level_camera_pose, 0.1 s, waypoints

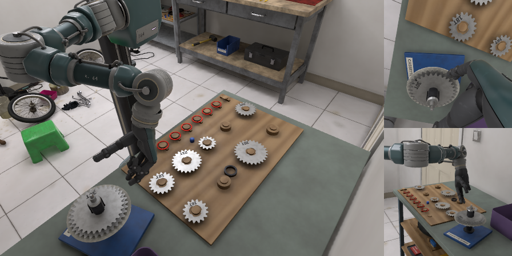R -197 466 376, -73 45 -51, 43 89 16, 96, tips 16 -12 123, 23 102 125, 6 105 126, -10 39 70, -21 38 66. Base. Camera 653, -2 67 74, 100 4 0
R451616344427545449543589516096t500500500i500500500m500500500r500500500l500500500 B500500500

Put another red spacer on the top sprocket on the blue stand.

R451616344427545448543589516096t500500501i500503499m500501500r500500497l500500496
